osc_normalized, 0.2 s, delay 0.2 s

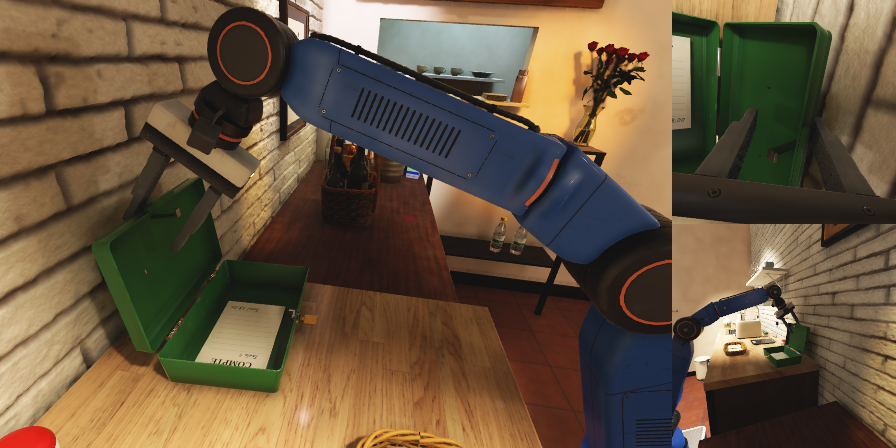R 1071 -86 193, 56 4 -83, 82 6 56, 61. Camera 773 312 424, 10 -89 -43, -99 -14 6

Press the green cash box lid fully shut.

[-0.185, -0.013, 0.000, 0.000, 0.000, 0.000, 0.07]
